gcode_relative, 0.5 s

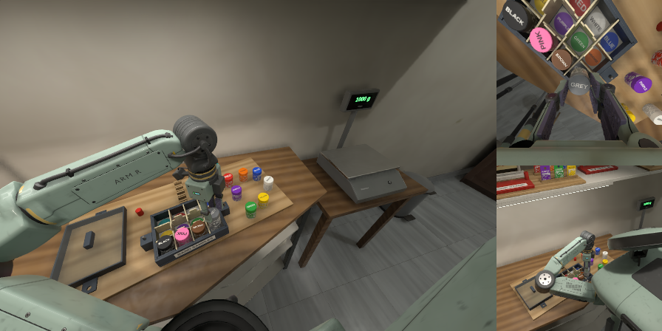R 541 -71 941, -1 0 -100, 74 -67 -1, 37. Base. Camera 233 -38 1354, 69 -34 -64, -44 -90 0

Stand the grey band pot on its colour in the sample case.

G91 G1 X0.1 Y-0.9 Z-33.0 A-0.6 B-0.1 C0.0 S33.6
